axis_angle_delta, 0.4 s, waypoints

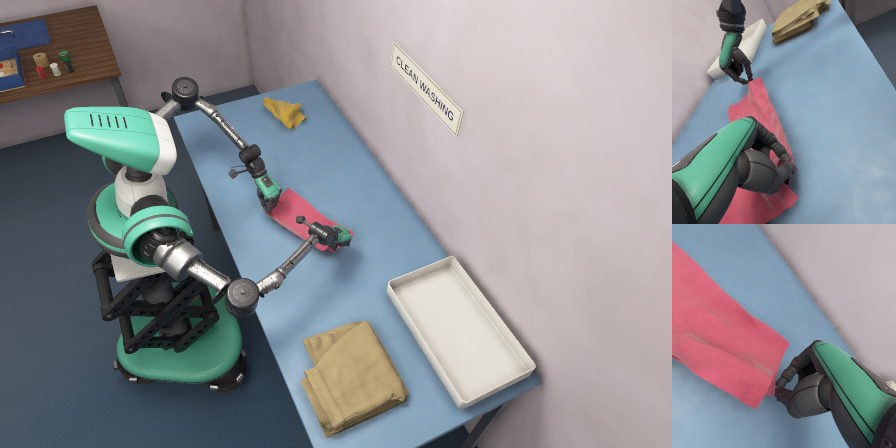R 611 -260 846, -1 0 -100, 88 47 -1, 0, tips 15 43 122, 17 53 123, 7 45 63, -10 43 56, -22 42 51. L 448 5 850, -12 -6 -99, -43 90 0, 0, tips 16 -42 123, 16 -55 124, 6 -45 63, -10 -43 56, -22 -42 51. Base. Camera 124 -1248 2320, 28 57 -77, 91 -42 2

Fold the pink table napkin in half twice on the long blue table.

right position: 0.1 0.1 0.5; gripper: 0.0; thumb: 0.4 2.7 -1.4; index: 0.5 -2.7 -1.5; middle: 0.0 0.0 0.0; ring: 0.0 0.0 0.0; little: 0.0 0.0 0.0
left position: 0.0 0.1 0.4; rotation: 0.54 0.81 -0.21 0.1; thumb: 0.4 -2.9 -1.5; index: 0.6 2.9 -1.6; middle: 0.0 0.1 0.0; ring: -0.1 0.0 0.0; little: 0.0 0.0 0.0
base: 0.0 0.0 0.0
